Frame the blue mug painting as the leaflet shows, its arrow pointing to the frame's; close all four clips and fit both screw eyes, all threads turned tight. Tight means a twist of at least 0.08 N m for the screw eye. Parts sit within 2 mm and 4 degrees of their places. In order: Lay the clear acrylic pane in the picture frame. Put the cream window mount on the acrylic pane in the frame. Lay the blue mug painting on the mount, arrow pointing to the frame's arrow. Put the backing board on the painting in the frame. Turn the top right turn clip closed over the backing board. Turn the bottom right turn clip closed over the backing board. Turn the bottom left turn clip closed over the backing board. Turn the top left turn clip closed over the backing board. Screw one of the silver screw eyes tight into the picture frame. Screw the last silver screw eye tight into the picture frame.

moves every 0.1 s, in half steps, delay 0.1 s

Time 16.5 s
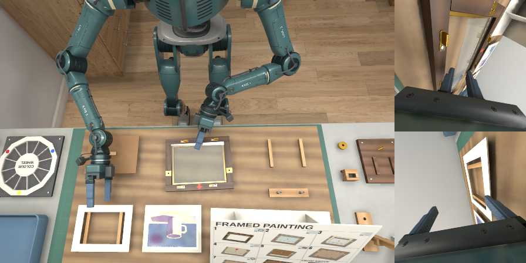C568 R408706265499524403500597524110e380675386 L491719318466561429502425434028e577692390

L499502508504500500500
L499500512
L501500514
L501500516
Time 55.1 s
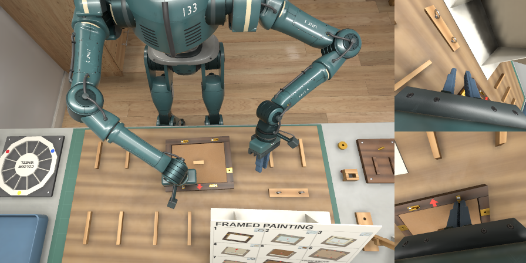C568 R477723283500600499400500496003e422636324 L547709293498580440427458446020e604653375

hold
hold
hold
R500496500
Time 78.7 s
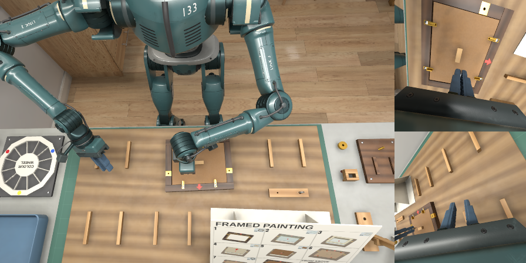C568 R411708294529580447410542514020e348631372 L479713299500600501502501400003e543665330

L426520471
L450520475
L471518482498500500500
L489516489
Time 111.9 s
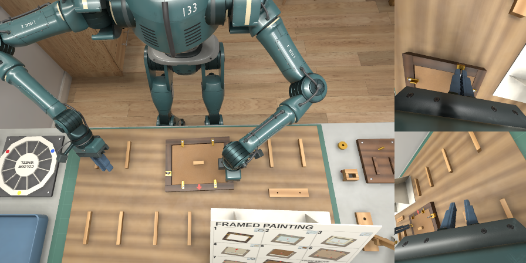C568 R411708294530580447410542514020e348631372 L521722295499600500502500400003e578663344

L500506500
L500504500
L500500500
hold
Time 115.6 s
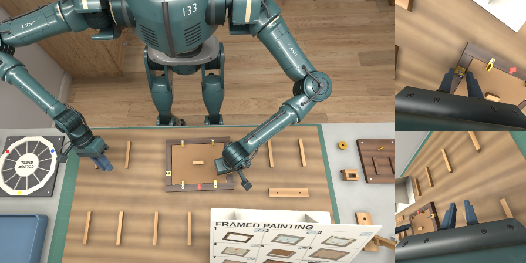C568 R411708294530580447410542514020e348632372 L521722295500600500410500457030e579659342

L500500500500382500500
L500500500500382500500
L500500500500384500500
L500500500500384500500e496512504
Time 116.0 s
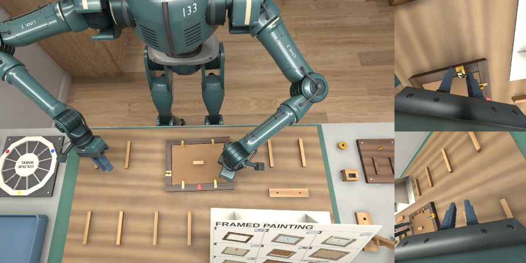C568 R411708294530580447410542514020e348631372 L521722295500600500476500403030e578663344

L500500500500384500500
L500500500500384500500
L500502500500382500500
L500500498500382500500
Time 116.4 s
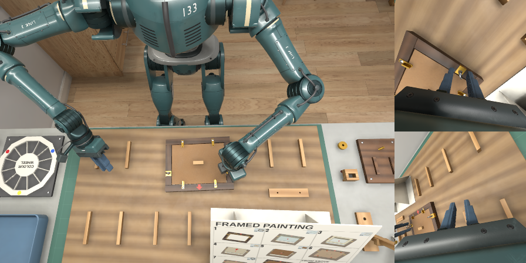C568 R411708294529580447410542514020e348631372 L521722295500600500560500420030e577666345

L500500500500384502500
L500500500500384500500e495516508
L500500500500382500500
L500500500500382500500
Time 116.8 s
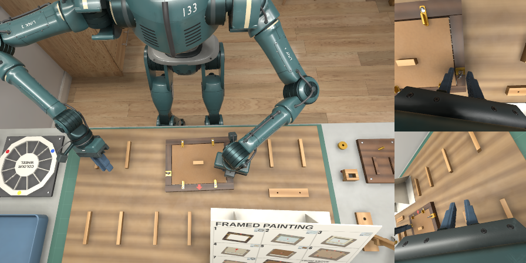C568 R411708294529580447410542514020e348631372 L521722295500600501600500495030e575670347

L500500500500384500500
L500500500498384500500
L500500500500382500500
L500500500500384502500e487522509
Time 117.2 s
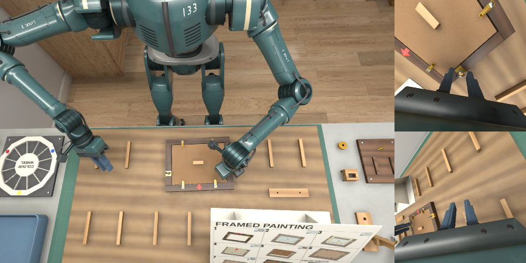C568 R411708294530580447410542514020e348631372 L521722295500600501568500574030e572676349

L500500500500382500500
L500500500500382500500
L500502500500386500500
L500500500500404500500
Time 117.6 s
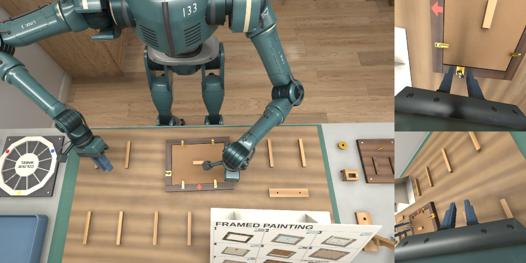C568 R411708294530580447410542514020e348631372 L521722295500600501487499599030e568682351

L500500500500424500470e487514507
L500500500500458500500
L500500500498486500500
hold
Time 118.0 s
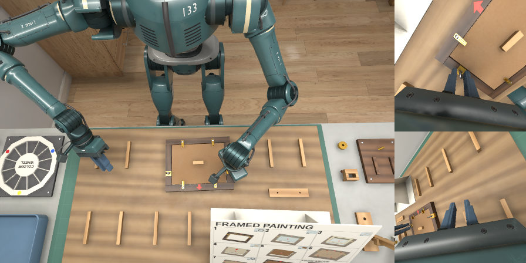C568 R411708294529580447410542514020e348631372 L521722295500600500453500588008e566684353

hold
hold
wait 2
L500502500502530498500
L500504500502562498500
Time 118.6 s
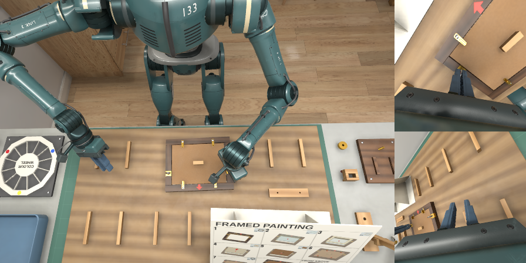C568 R411708294529580447410542514020e348631372 L521722295500600500456500590003e567683352

L500504500500588498500
L500504500500606498500
L500504500500616498500
L500504500500616498500e521470487
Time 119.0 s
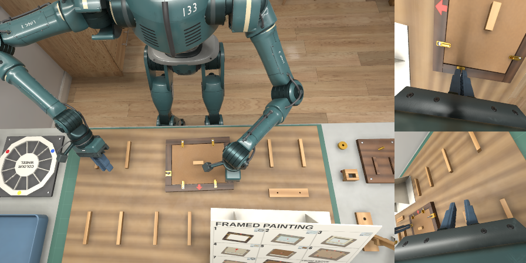C568 R411708294529580447410542514020e348631372 L521722295499600500524500597003e571679350

L500504502500616498500
L500504502500618498500
L500504502500618498500
L500504502500618498500
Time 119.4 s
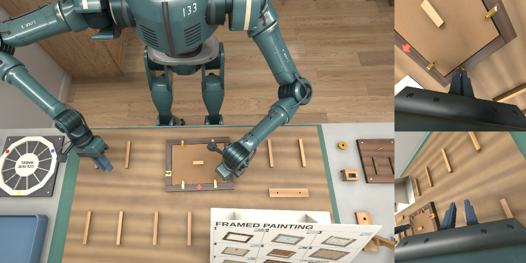C568 R411708294530580447410542514020e348631372 L521722295499600501590500544003e574673348

L500504502500616500500
L500504502500616500500
L500504502500616500500e511476491
L500504502500618500500
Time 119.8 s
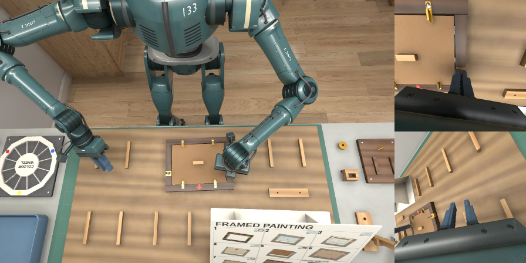C568 R411708294530580447410542514020e348631372 L521722295500600501592501460003e576668346

L500504502498618500500
L500504502498616500500
L500504502500616500500
L502504502500618500500
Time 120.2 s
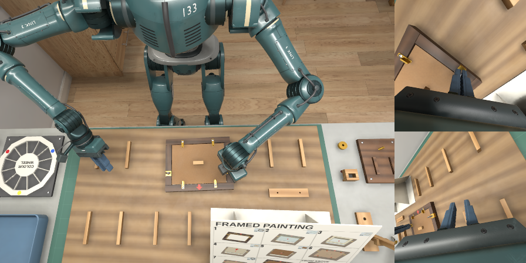C568 R411708294530580447410542514020e348631372 L521722295500600500528500404003e578664344

L502504502500618500500
L502504502500618500500e505478492
L500504500500616500500
L500504500500618500500
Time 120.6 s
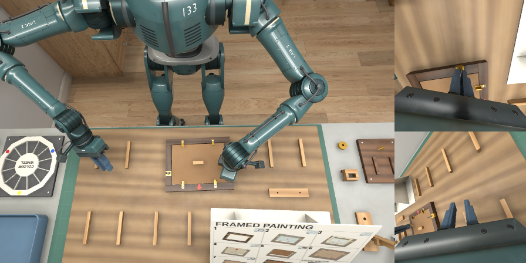C568 R411708294530580447410542514020e348631372 L521722295500600500444500417003e579660343

L500504500500616500500
L500504500500618498500
L500504500500616500500
L500504500500614500500
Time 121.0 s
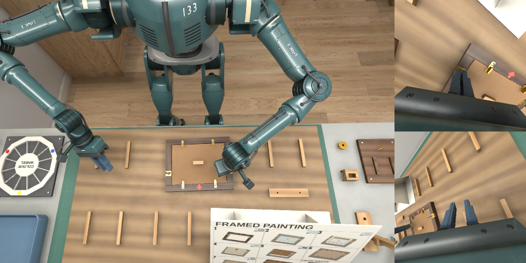C568 R411708294529580447410542514020e348631372 L521722295500600501401500490003e579657342

L500504500500598500500
L500504500500576500500
L500504500500544500500
L500502500500514500527
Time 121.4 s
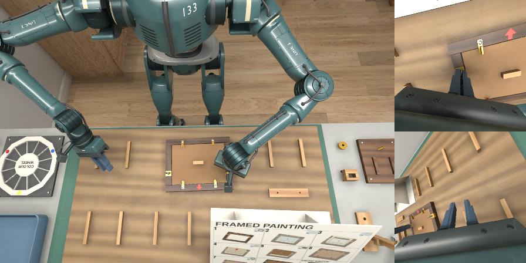C568 R411708294530580447410542514020e348631372 L521723295500600501415500552003e579656341

hold
hold
hold
hold
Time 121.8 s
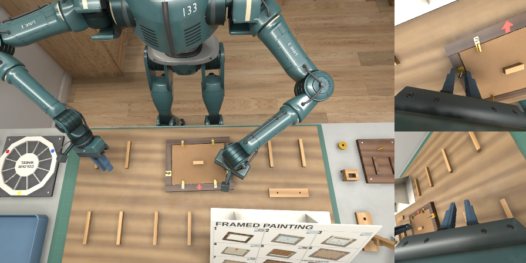C568 R411708294530580447410542514020e348631372 L521723295500600501416499554030e579656341

hold
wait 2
L500500500500472500500e500496498
L500500500500440500500
L500500500500412500500
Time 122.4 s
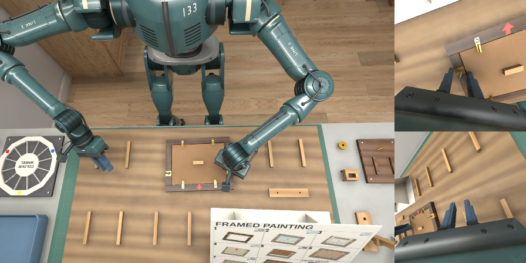C568 R411708294529580447410542514020e348631372 L521723295500600501409500541030e579655341

L500500502500392500500
L500500500500384500500
L500500500500384500500
L500500500500382500500
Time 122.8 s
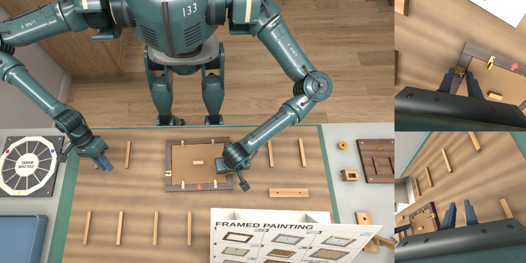C568 R411708294530580447410542514020e348631372 L521723295500600501407500464030e579659342

L500500500500382500500
L500500500500384500500e498510504
L500500500500384500500
L500500500500384500500
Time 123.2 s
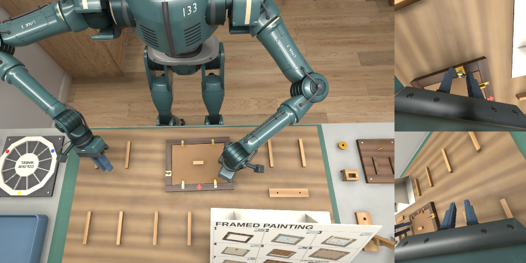C568 R411708294529580447410542514020e348631372 L521723295500600500468500405030e578662344

L500502500500382500500
L500500500500382500500
L500500500500382500500
L500500500500382500500
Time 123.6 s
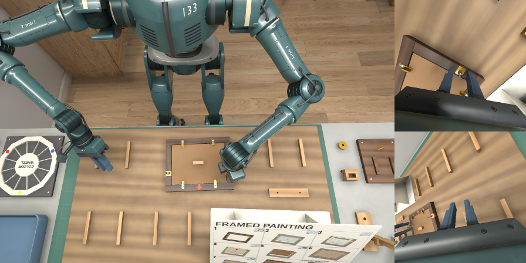C568 R411708294529580447410542514020e348631372 L521723295500600500553500415030e577666345

L500500500500384500500e496514506
L500500500500382500500
L500500500500382500500
L500500500500382500500
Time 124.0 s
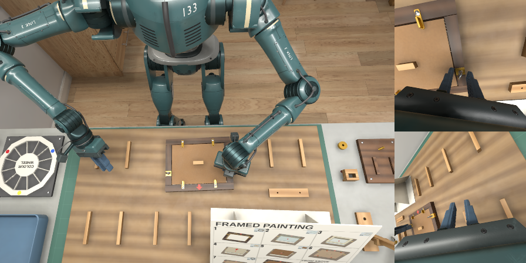C568 R411708294530580447410542514020e348631372 L521723295500600501599500487030e575670347

L500500500500384500500
L500500500498382500500
L500502500498384500500e489520509
L500500500500384502500
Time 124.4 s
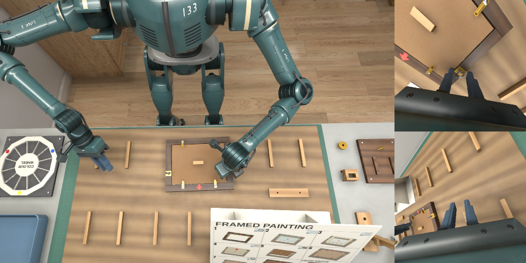C568 R411708294530580447410542514020e348631372 L521723296500600500573500568030e573676349

L500500500500382502500
L500500500500382500500
L498500500500386500500
L500500500500402500500e483520509
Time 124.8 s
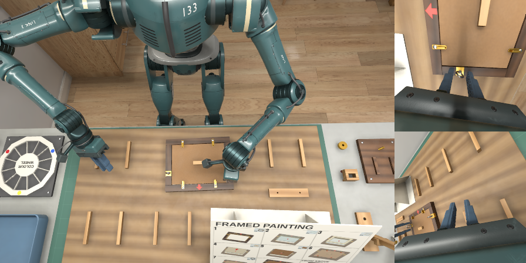C568 R411708294529580447410542514020e348631372 L521723295500600500494499600030e568682352

L502500500500424500470
L500500500500458500500
hold
L500502500
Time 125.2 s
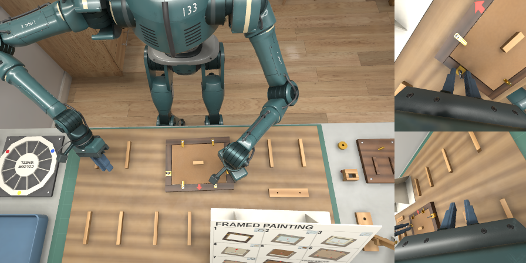C568 R411708294529580447410542514020e348631372 L521723295500600501450499587013e566684352

hold
hold
hold
hold
L500502500500530500500
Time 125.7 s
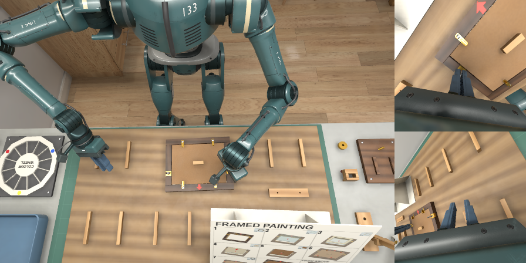C568 R411708294530580447410542514020e348631372 L521723295500600501450499587003e567684352

L500504500500562500500
L500504500500588500500
L500504500500608500500
L500504500500616500500e523470487
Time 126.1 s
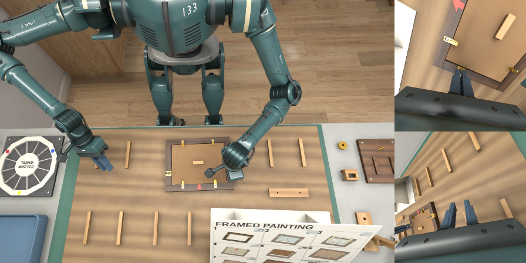C568 R411708294530580447410542514020e348631372 L521723295500600500499500600003e570680351

L500504500500618498500
L500504500500618498500
L500504502500618500500
L500504502500618500500
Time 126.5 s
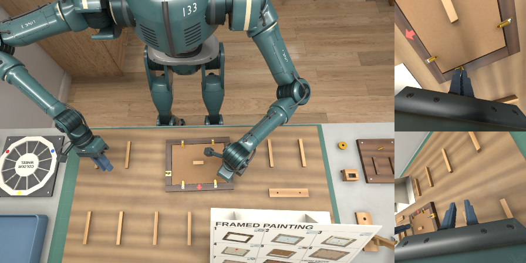C568 R411708294530580447410542514020e348631372 L521723295500600501576500565003e574674348

L500504502500618498500
L500504502500618498500
L500504502500618500500e513474491
L500504502500618500500
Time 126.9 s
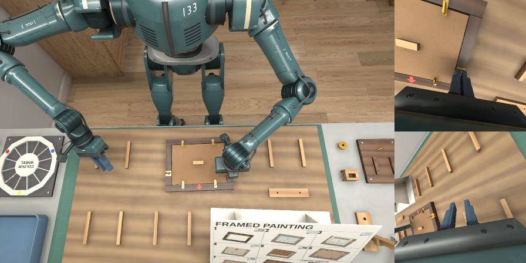C568 R411708294530580447410542514020e348631372 L521723295500600501599500483003e576669346

L500504502500620500500
L500504502500620500500
L500504502500616500500
L500504502500618500500
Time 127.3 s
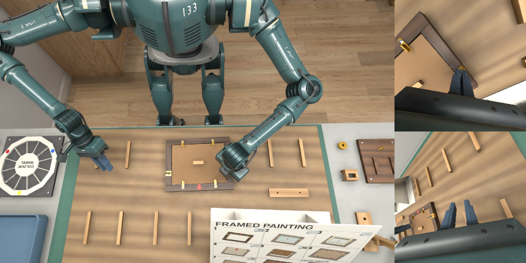C568 R411708294530580447410542514020e348631372 L521723295500600501549501413003e577665344

L500504502500618500500
L500504502500620500500
L500504500500618500500e507478492
L500504500500618500500
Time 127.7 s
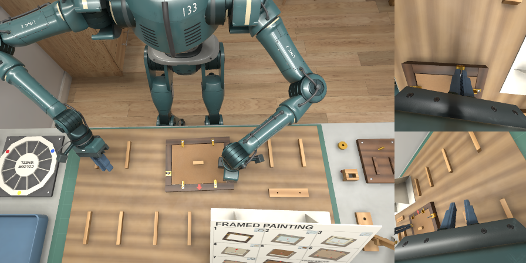C568 R411708294530580447410542514020e348631372 L521723295500600501465501406003e578661343

L500504500500620500500
L500504500500618500500
L500504500500618500500
L500504500500618500500
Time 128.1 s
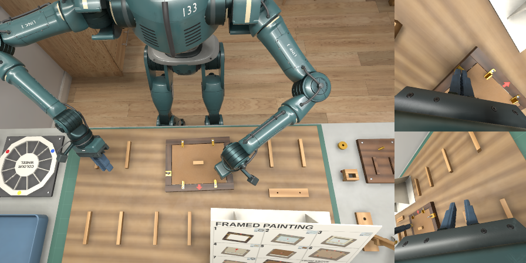C568 R411708294530580447410542514020e348631372 L521723295500600501405500468003e579658342

L500504500500614500500
L500504500500598500500
L500504500500576500500
L500504500500544500500
